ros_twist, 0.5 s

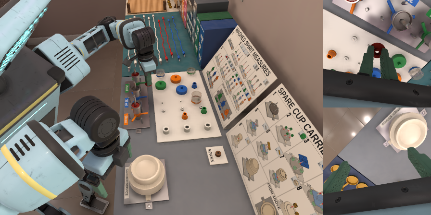R 497 -22 237, 0 0 -100, 0 100 0, 110. L 348 444 142, 0 0 -100, -70 71 0, 14. Base. Camera 737 -219 755, -31 63 -71, 91 41 -4

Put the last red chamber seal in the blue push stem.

right_twist: {linear: {x: 0.000, y: 0.000, z: 0.000}, angular: {x: 0.00, y: 0.00, z: 0.00}}
right_gripper: {position: 0.110}
left_twist: {linear: {x: -0.121, y: -0.019, z: 0.023}, angular: {x: 0.00, y: 0.01, z: -0.46}}
left_gripper: {position: 0.008}
cmd_vel: {linear: {x: 0.000, y: 0.000}, angular: {z: 0.000}}
